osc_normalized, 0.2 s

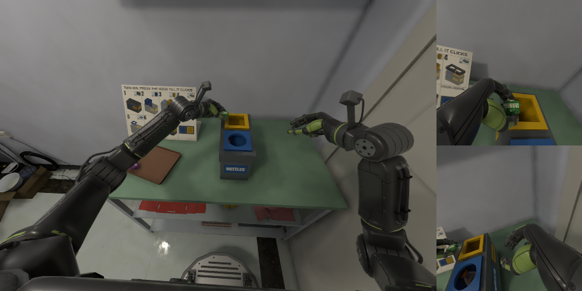R 500 -229 315, 41 65 -65, 85 -53 1, 23, tips 15 28 125, 24 66 125, 6 66 125, -10 40 66, -21 39 59. L 648 9 254, 17 -75 -64, -97 -23 2, 30, tips 15 -22 124, 24 -67 126, 6 -67 124, -10 -42 56, -22 -42 51. Base. Head 3 47. Camera 103 3 643, 68 4 -73, 5 -100 0

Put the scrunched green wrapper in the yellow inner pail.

[0.000, 0.000, 0.000, 0.000, 0.000, 0.000, 0.53, 0.000, 0.000, 0.000, 0.000, 0.000, 0.000, 0.000, 0.000, 0.000, 0.000, 0.000, 0.000, 0.000, 0.000, 0.000, 0.075, -0.208, -0.006, -0.023, -0.020, -0.228, 0.69, 0.000, 0.000, 0.000, 0.000, 0.000, 0.000, 0.000, 0.000, 0.000, 0.000, 0.000, 0.000, 0.000, 0.000, 0.000, 0.000, 0.000, 0.000, 0.000, 0.000]
